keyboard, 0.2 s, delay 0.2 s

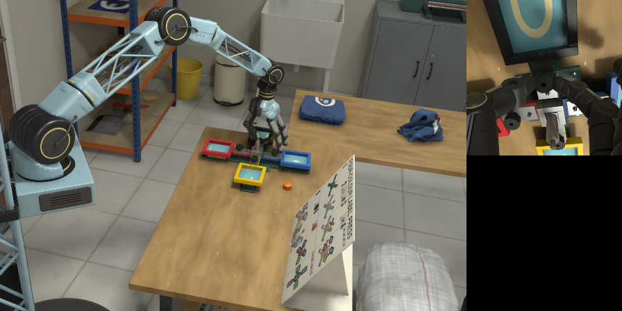R 176 1046 1867, -3 100 1, 91 3 -41, 20, tips 0 -24 175, 30 94 177, 0 20 177, -30 95 176. Base. Camera 1117, 4 52 85, 100 -7 0

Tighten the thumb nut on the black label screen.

> q1 x13 thumb 0 -14 4 middle 0 20 8
